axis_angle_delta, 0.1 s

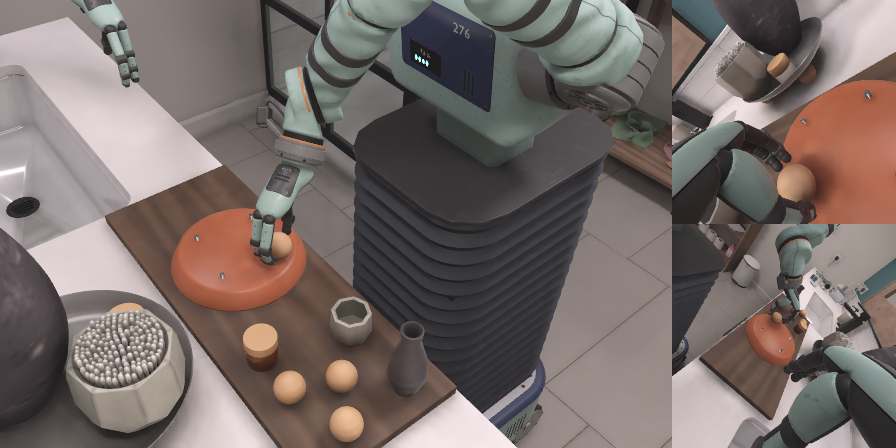R 481 -298 196, 0 0 -100, 7 100 0, 81, tips 13 -10 103, 18 89 104, 3 90 105. L 438 42 66, 0 0 -100, -88 -47 0, 44, tips 13 -11 104, 18 -68 105, 3 -68 105. Base. Camera 771 604 696, -45 -58 -68, -79 61 0

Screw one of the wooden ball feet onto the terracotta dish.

right position: 0.0 0.0 0.0; thumb: 0.0 0.0 0.0
left position: -0.2 0.0 0.0; rotation: 0.29 -0.09 -0.95 0.1; gripper: 3.6; thumb: 0.0 -0.4 0.0; index: 0.0 0.3 0.0; middle: 0.0 0.2 0.0
